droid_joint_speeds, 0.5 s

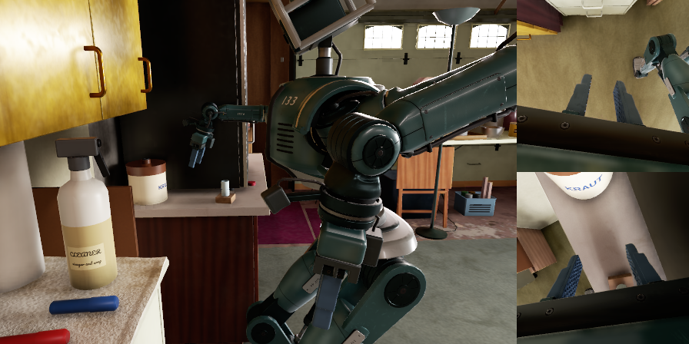R joints 119 104 -116 106 -103 76 22, 372 -555 160, 32 -10 -94, -30 -95 0, 62. L joints 60 144 -76 138 -72 60 -28, 157 461 189, 16 -5 -99, -34 -94 0, 32. Torso joints 308. Base. Camera 278 844 462, -11 -96 -24, -99 11 -1

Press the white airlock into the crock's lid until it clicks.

[-0.16, 0.80, 0.15, 0.48, -0.04, 0.00, -0.65, 0.43, 0.00, 0.00, 0.00, 0.00, 0.00, 0.00, 0.00, 0.71, 0.000, 0.000, 0.000, 0.000]
